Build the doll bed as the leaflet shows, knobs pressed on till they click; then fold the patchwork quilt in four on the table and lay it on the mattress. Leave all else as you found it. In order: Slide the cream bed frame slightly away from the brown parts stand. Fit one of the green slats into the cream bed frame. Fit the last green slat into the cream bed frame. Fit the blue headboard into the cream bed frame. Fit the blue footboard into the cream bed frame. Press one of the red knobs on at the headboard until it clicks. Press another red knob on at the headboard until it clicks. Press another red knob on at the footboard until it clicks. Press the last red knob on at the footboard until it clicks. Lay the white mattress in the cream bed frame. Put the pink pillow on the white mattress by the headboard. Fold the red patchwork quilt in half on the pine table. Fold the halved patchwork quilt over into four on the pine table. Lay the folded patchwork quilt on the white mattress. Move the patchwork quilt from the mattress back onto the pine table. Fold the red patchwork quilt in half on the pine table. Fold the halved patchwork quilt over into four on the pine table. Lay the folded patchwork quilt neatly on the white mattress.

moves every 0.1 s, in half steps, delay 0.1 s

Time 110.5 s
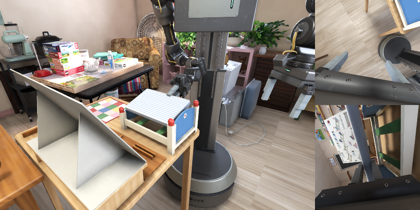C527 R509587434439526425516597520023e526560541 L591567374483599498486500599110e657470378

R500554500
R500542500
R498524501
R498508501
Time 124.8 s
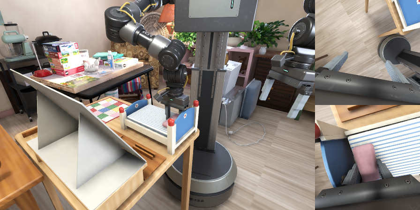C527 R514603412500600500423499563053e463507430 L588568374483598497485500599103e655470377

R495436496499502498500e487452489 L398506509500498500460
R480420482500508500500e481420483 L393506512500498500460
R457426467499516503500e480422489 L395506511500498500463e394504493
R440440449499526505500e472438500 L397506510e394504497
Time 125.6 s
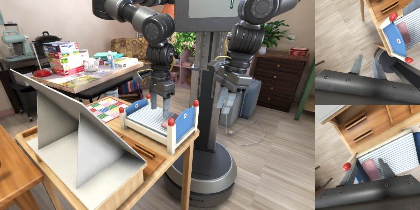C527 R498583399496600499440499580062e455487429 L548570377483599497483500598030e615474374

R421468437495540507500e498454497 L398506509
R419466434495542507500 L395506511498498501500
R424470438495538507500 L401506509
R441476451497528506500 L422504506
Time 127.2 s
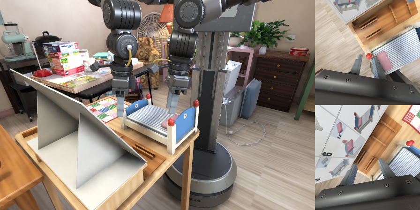C527 R464572384486599498487500599062e451478435 L507572383483599498487500599030e575479384

R499500503 L499500503 B502500436
L499500503 B502500429
R499500503 B502500424
B502500419
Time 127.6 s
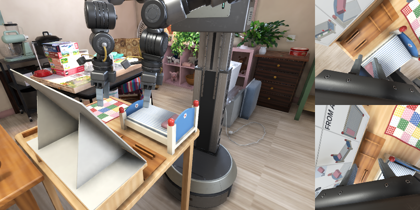C527 R444572404486599501505500600062e440478457 L486572395483598501505500600030e553479384

L499498503 B502500417
R501498502 B502500415
R501498502 B501500415
B501500417
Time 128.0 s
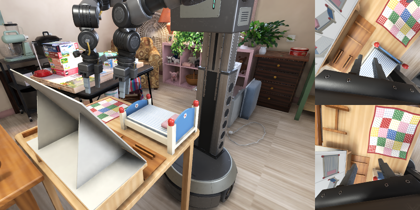C527 R424573436486599504528500596062e432478488 L462572418484599505528500596030e525479391

B502500421
B502500427
B502500433
B501500439
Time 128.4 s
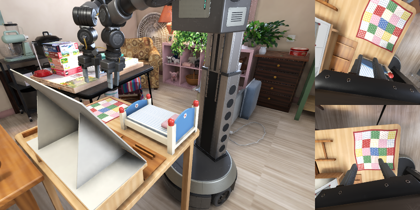C527 R411573475488599507551500586062e431478520 L443572447485599509552500586030e500479404

R503498498 B501500448
L503500498 B501500458
R501498497 L502500496 B501500468
R500500496 B501500479
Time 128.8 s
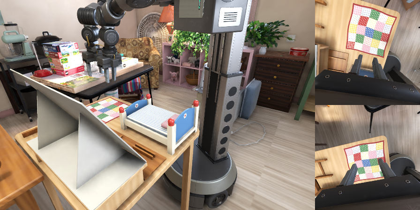C527 R408572498489599509563500578062e435478541 L437572466487599511563500578030e485479416

B500500490
R501500495 L501500497
hold
L502498499
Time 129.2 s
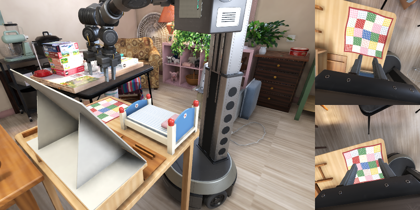C527 R408573501489599509565500576062e437478545 L436572469487599511565500576030e482479419

hold
L500500500500498500500
L500500500
hold
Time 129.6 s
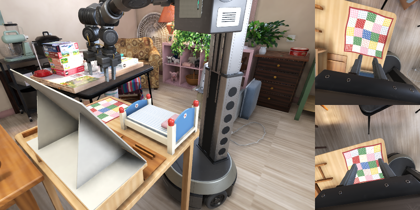C527 R408573501489599509565500576062e437478545 L436572469487599511565500576030e482479419

hold
R500502500 L500502500
R500512500e500512500 L500512500e500512500
R500526500e500528500 L500528500e500528500
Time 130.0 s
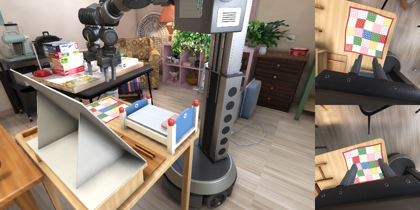C527 R408573501489599509565500576062e437478545 L436573468487599511564500576030e482479419

R500542500e500542500 L500542500e500542500
R500554500e500550500 L500552500e500550500
R500556500e502552499 L500556500e500552500
R500552500e500550500 L500552500e500550500
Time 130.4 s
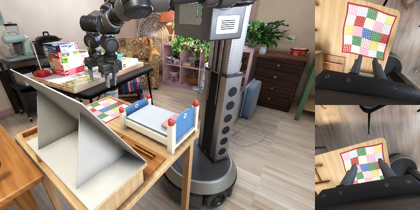C527 R408582501489599509565500576062e437486545 L436582468487599511564500576030e482487419

R500548500e500550500 L500550500e500550500
R502546499e500548500 L500546500e500548500
R502546499e500548500 L502546499e500548500
R500540500e500540500 L500538500e500540500
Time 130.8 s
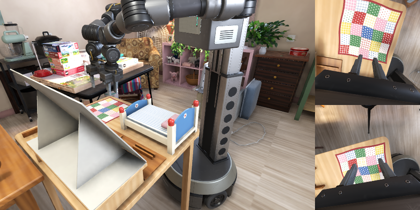C527 R408591501489599509565500576062e437496545 L436591468487599511564500576030e482498419

R500534500e500536500 L500534500e500536500
R500524500e499528503 L501526502e499528498
Le501514497
hold
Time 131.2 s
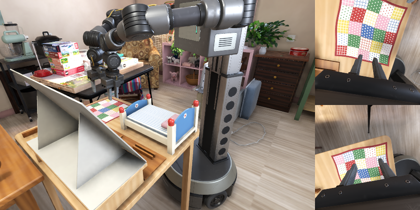C527 R408599501489599509565500576062e437504545 L436599469487599511565500576030e482505419

R500498500
hold
hold
R482530492500498500468 L499548491
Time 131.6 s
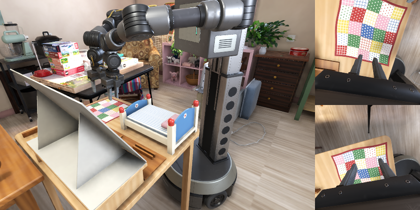C527 R408599501489599509565500576062e437505545 L436599469487598511565500576030e482505419

R462560487 L500592484500498500500
R453578483 L502612483
R454574481500498500500 L499592487
R470570488 L501556495
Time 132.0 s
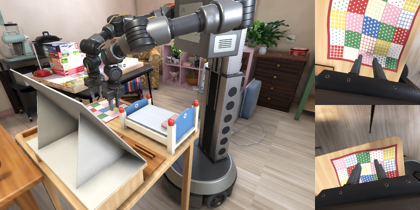C527 R401610498490599509564500577032e439512538 L436616466487599511564500577030e483516420

R483560494 L502520499
R493542500 L501506502
R497524499 L500510500
R500512500 L500510500
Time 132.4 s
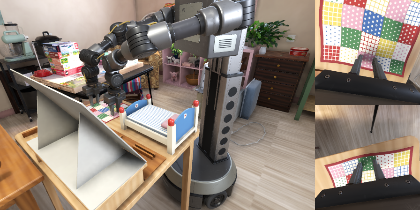C527 R398621497490599509564500577030e443522528 L436621466487599511564500577030e484521421

hold
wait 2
R498504501500500500490 L502504499500500500490
R498504501500500500490 L501504497500500500490
R498504501500500500490 L501504497500500500490
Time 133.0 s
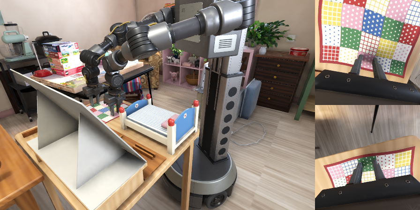C527 R398622497489599509564500577030e444523528 L436621466486598511564500577030e484522421

L501504497499498498490
L502504499499498498490
R498504501500500500490 L502504499500500500493
R498504501500500500490 L502504499502500499495
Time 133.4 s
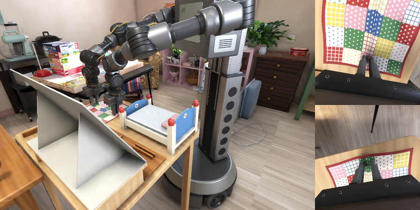C527 R398622497489599509564500577021e444523528 L436621465487599511563500577011e484522421

R498500501500500500490 L502500499
R500476500500500500493 L500476500
R501452502500500500495 L498454501e494460490
R500454500 L498456501
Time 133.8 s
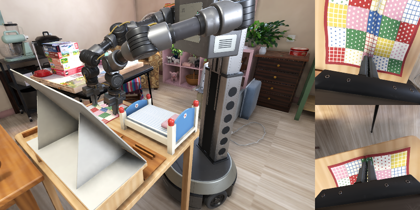C527 R397621497489599509564500577004e443522529 L436621465487598511563500577002e484521420

hold
hold
hold
hold
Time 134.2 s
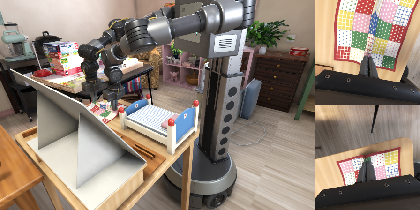C527 R398615497489599509564500577003e441518531 L436615465487598511563500577002e483517419

hold
hold
L501500502
L501500502
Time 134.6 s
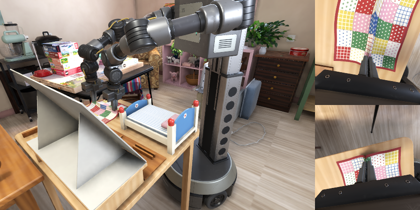C527 R397615497489599509564500577003e441518531 L436615465487598511563500577002e483517419

hold
hold
hold
R494454490 L494454490
R488414479 L486414480
